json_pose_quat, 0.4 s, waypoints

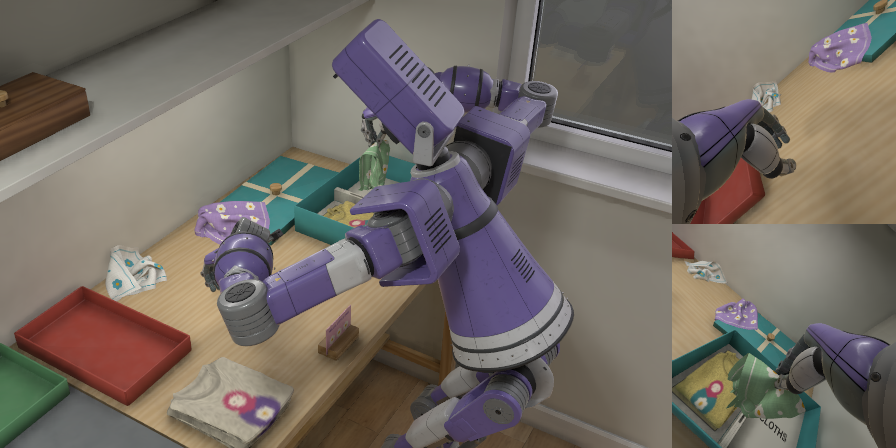R 444 -384 241, 9 2 -100, 98 18 9, 0, tips 14 35 125, 21 49 125, 6 50 127, -13 47 122. L 496 196 110, 0 0 -100, -98 17 0, 26, tips 15 -26 124, 21 -68 125, 4 -67 125, -13 -68 122. Base. Camera -515 1331 1281, 44 -70 -55, -85 -53 0
{"right": {"position": [0.444, -0.384, 0.241], "rotation": [0.028, 0.640, 0.767, 0.038], "gripper": 0.000, "thumb": [0.014, 0.035, 0.125], "index": [0.021, 0.049, 0.125], "middle": [0.006, 0.050, 0.127], "ring": [-0.013, 0.047, 0.122]}, "left": {"position": [0.496, 0.196, 0.110], "rotation": [0.002, -0.643, 0.766, -0.001], "gripper": 0.026, "thumb": [0.015, -0.026, 0.124], "index": [0.021, -0.068, 0.125], "middle": [0.004, -0.067, 0.125], "ring": [-0.013, -0.068, 0.122]}, "base": [0.000, 0.000, 0.000]}

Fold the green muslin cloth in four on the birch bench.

{"right": {"position": [0.425, -0.464, 0.231], "rotation": [0.025, 0.701, 0.712, 0.029], "thumb": [0.019, 0.072, 0.108], "index": [0.019, 0.029, 0.116], "middle": [0.005, 0.037, 0.120], "ring": [-0.013, 0.048, 0.121]}, "left": {"gripper": 0.027, "thumb": [0.014, -0.026, 0.124], "middle": [0.004, -0.068, 0.125]}, "base": [-0.001, 0.000, 0.000]}
